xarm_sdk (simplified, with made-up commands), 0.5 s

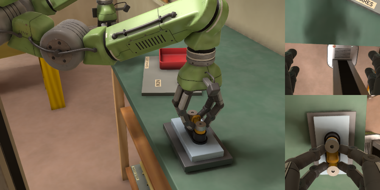R 453 -399 82, 1 1 -100, -100 9 0, 18, tips 19 -17 147, 18 17 147, -18 17 147, -18 -17 146. L 356 155 96, 0 0 -100, 0 -100 0, 126, tips 18 74 147, 18 -74 147, -18 -74 147, -18 74 147. Base. Camera 168 -927 491, 24 83 -50, 95 -30 -3
right.set_servo_cartesian([452.5, -399.0, 81.7, -179.7, 0.3, -95.1])
right.set_gripper_position(119)
right.move_thumb(18.9, -16.8, 146.7)
right.move_index(18.4, 16.8, 146.6)
right.move_middle(-18.4, 16.8, 146.5)
right.move_ring(-18.4, -16.8, 146.4)
left.set_servo_cartesian([356.2, 155.0, 95.7, 179.9, 0.0, 0.0])
left.set_gripper_position(850)
left.move_thumb(18.4, 74.0, 146.6)
left.move_index(18.4, -74.1, 146.5)
left.move_middle(-18.4, -74.1, 146.5)
left.move_ring(-18.4, 74.1, 146.5)
base.move(0.0, 0.0, 0.0)

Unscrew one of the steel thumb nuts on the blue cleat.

right.set_servo_cartesian([452.7, -399.9, 81.1, -179.7, 0.3, -95.1])
right.set_gripper_position(205)
right.move_thumb(18.8, -23.3, 146.6)
right.move_index(18.4, 22.8, 146.9)
right.move_middle(-18.4, 23.0, 146.5)
right.move_ring(-18.4, -23.8, 146.4)
left.set_servo_cartesian([356.4, 154.3, 95.8, 180.0, 0.1, 0.0])
base.move(-0.1, 0.0, 0.0)
